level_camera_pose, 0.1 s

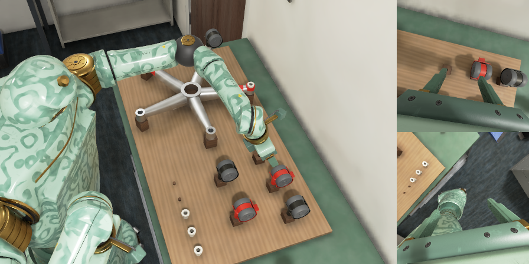R -184 883 325, 0 100 0, -20 0 -98, 110. L 217 1050 723, 38 91 14, 33 1 -95, 73. Base. Camera 1189, 1 80 61, 100 -1 0
R454721331500600500480500402110 L554762431538591514533501405073 B500500500

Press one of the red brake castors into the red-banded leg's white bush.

L557764420539591514532501405073
